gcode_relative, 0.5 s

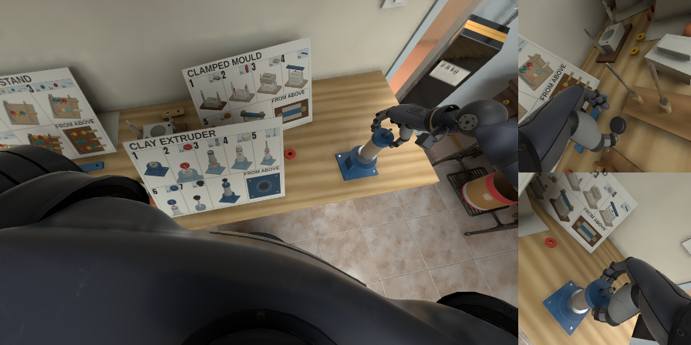R 538 -223 205, 0 0 -100, 67 74 0, 48, tips 14 15 124, 24 78 125, 6 78 125, -10 40 57, -21 41 52. L 132 678 70, 0 0 -100, -99 16 0, 45, tips 15 -17 125, 23 -77 126, 6 -77 125, -10 -40 66, -22 -39 59. Base. Head 18 68. Camera 103 18 760, 36 12 -93, 31 -95 0

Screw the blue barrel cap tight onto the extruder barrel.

T1 G91 G1 X0.7 Y-0.2 Z0.1 A0.1 B-0.3 C-53.4 S33.3
T1 M100 (ring) 0.5 1.3 -1.1
T1 M100 (little) -0.5 1.2 -1.1
T2 G91 G1 X0.0 Y0.0 Z0.0 A0.0 B0.0 C0.0 S45.3
